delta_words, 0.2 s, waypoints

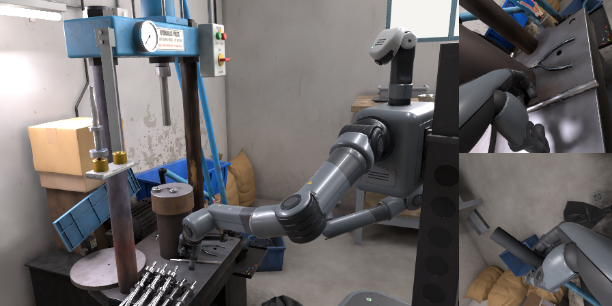R 323 655 1468, -18 0 98, 20 98 4, 17, tips 17 30 124, 25 63 125, 6 64 125, -14 64 121. L -153 638 1090, -21 98 3, 20 7 -98, 28, tips 17 -16 108, 27 -77 109, 6 -44 75, -13 -40 66. Base. Camera 1168, -1 24 97, 100 4 0

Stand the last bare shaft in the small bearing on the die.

R right 0 close 1t500500500i500500500m500500500r500500500 L down 4t500500500i499500500m500500500r500499500 B500500500
